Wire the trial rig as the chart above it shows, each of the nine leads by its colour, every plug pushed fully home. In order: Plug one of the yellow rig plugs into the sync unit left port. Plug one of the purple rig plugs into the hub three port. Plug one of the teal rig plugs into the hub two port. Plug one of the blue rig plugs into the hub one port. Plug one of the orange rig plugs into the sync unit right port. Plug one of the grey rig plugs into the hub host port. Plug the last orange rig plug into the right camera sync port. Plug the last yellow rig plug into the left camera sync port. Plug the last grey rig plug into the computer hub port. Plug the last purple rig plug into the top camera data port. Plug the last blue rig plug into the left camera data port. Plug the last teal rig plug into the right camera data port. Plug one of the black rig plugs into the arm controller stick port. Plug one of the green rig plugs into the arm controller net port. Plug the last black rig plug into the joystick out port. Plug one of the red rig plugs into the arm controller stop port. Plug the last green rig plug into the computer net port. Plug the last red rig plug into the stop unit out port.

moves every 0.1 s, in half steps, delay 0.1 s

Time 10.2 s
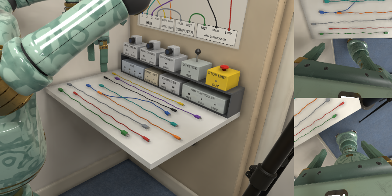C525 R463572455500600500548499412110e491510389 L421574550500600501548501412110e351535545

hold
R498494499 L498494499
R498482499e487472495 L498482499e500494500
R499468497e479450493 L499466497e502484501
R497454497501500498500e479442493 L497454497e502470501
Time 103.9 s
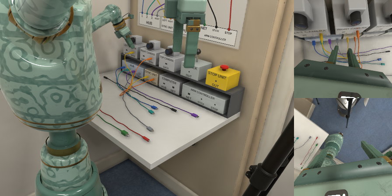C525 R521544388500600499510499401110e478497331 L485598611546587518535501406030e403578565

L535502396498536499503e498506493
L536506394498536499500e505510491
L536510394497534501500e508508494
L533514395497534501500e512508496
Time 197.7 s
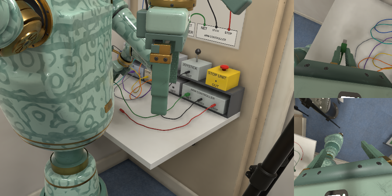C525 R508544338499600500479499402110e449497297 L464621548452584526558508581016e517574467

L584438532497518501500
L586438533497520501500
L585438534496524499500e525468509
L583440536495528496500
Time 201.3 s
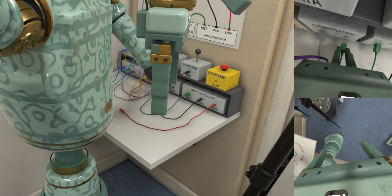C525 R508544338499600500479500402110e449497297 L536643574537587533567499426016e512584485

L509498510
L509498510
L511500510
L512498513
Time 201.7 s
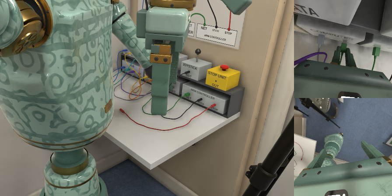C525 R508544338500600500479500402110e449497297 L538643576537587533567500426016e512583486

L514500514
L516500516
L519500519
L516500516
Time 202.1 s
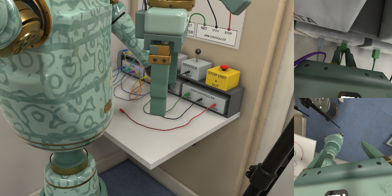C525 R507544338500600500479500402110e449497297 L539643577536587532567500426016e513583489

hold
hold
hold
L506500506
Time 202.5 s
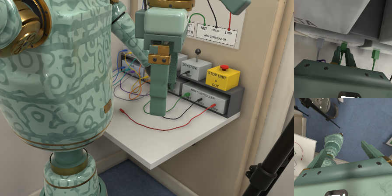C525 R507544338500600500479500402110e449497297 L539643577536588532567500426016e513582489

L499500502503500497516
L498500499
hold
hold
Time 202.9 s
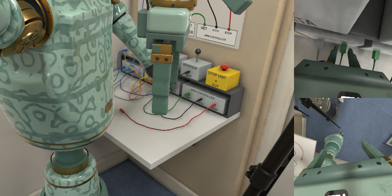C525 R508544338499600500479499402110e449497297 L539643577537587533567500426032e513583488

L498498499
hold
hold
L490478492497492501500
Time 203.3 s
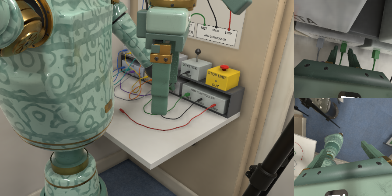C525 R508544338499600500479499402110e449497297 L539643577537587533567500426032e512583488

L479458482497482501500
L473454475497474501500
L465460473497468501500
L461472473496464501500
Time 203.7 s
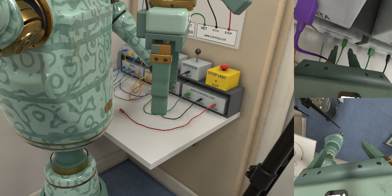C525 R508544338499600500479499402110e449497297 L533633572530588538579499439032e517578480

L459482477496462501500
L458488481497464501500
L454494481496464501500
L452498487496464501500
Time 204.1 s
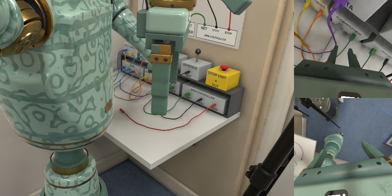C525 R508544338499600500479499402110e449497297 L524631568519589542593497464032e520574473

L448502492495464502500
L444504495493464502500
L441506498493466502500
L439504498493466502500
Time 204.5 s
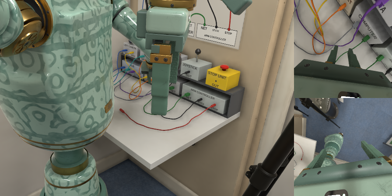C525 R508544338499600500479499402110e449497297 L512632566507591541599497490032e522571474

L440504496493464502500
L439506491493464502500
L441508486493464502500
L443506476496464501500
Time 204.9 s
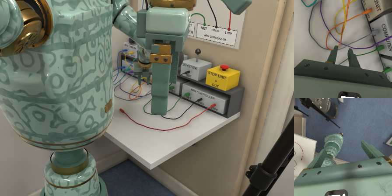C525 R508544338499600500479500402110e449497297 L500633565497593537599498514032e524569476

L446506466497466501500
L453506452497466503500
L457506440499464504500
L465508430501464504500
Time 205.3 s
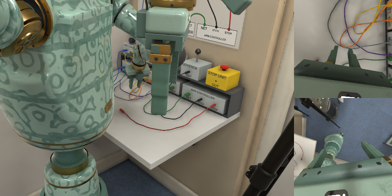C525 R508544338499600500479499402110e449497297 L488635554485593532590500543032e526566473

L468510423502466505500
L472514418504466508500
L473520414506466508500
L476534419509468510500
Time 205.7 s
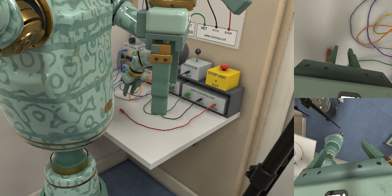C525 R508544338499600500479499402110e449497297 L482638536472591529575502566032e526559460

L478544431512472508500
L484546454510480508500
L488538479508490507500
L492522493505496504500
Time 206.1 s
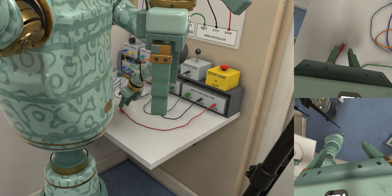C525 R508544338499600500479499402110e449497297 L478647526462587532564500577032e523559454

hold
hold
hold
L502500501
L501504503
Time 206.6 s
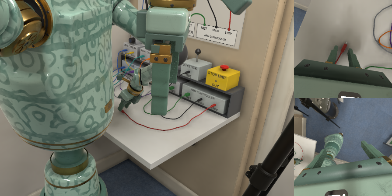C525 R508544338499600500479500402110e449497297 L478648525461587532564500577032e523559454

L499508504500502500500
L499510504
L499512504500502500500
L499512504
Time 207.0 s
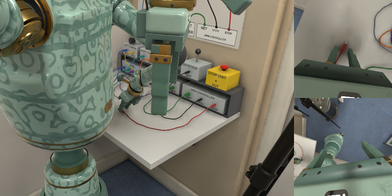C525 R508544338499600500479500402110e449497297 L478650526462586533565500576032e523560455

L499510502
L497510501
L497510501
L499510502
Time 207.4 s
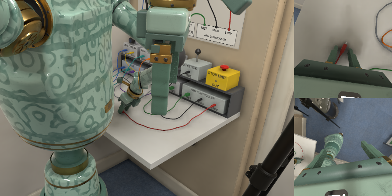C525 R508544338499600500479500402110e449497297 L477653526462586533565500576032e522562456

L500500500
hold
hold
hold
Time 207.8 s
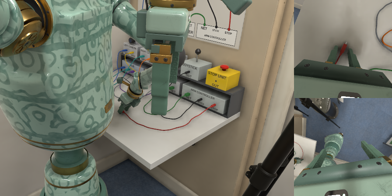C525 R508544338499600500479499402110e449497297 L478653526462586533565500576032e522562456

hold
hold
L500500500500500500468
hold
hold
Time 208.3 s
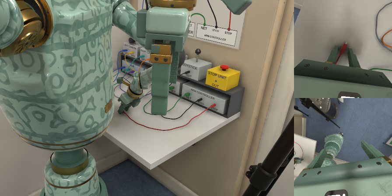C525 R508544338499600500479500402110e449497297 L478653526462586533565500576011e522562456

hold
hold
hold
L505474504497500501500
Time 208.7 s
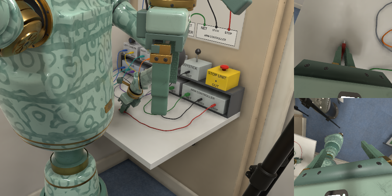C525 R508544338499600500479500402110e449497297 L478653526462586533565500576011e522562456

L514448509497500503500
L530432517495502507500
L546424525495502509500
L560426530495502507500e538426524
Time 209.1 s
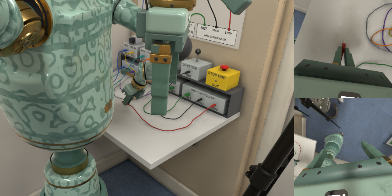C525 R508544338500600500479500402110e449497297 L484639530459586530566505575011e529550459

L569430533495506507500e527434518
L575434535495508507500e521444514
L576440537496508505500
L580444539497510503500
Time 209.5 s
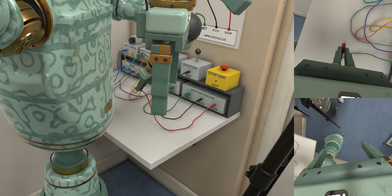C525 R508544338499600500479500402110e449497297 L500624537457585529569511571011e534537462

L584446538497512503500
L585448536495516502500
L585450536496520501500
L587452535494524498500
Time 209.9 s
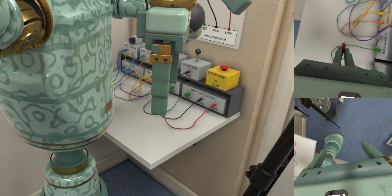C525 R508544338500600500479500402110e449497297 L518612545459585532577514562011e536531465

L585456534492528497500
L577462529493532495500
L567468521492534493500e505466517
L557476514492534493500e504464514
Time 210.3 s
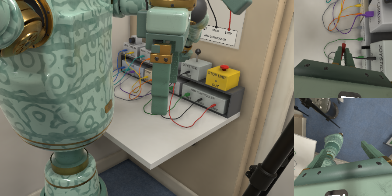C525 R508544338499600500479500402110e449497297 L535604552469588535590515541011e537524469

L546482508492534493500
L540488501492534493500
L537490498492534493500
L532494494492536493500
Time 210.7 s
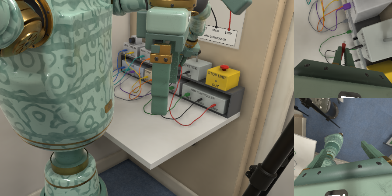C525 R508544338499600500479500402110e449497297 L545601552483592536598512515011e538518470

L529496489491536495500
L529498485493534495500
L528502480494534494500
L530506475494534494500
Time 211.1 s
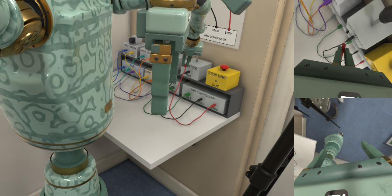C525 R508544338499600500479499402110e449497297 L552600549497594533599508488011e537514470

L530508470496536494500
L532510465498536493500e495488485
L534512459500534494500e493490483
L536514453503534492500
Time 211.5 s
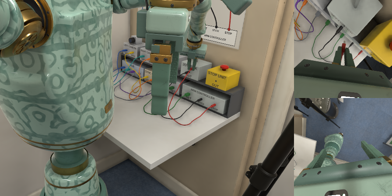C525 R508544338499600500479499402110e449497297 L559603541510595531592503462011e536511466

L539518450503536491500
L541522451505534491500
L545522452508534490500
L548524455510532489500
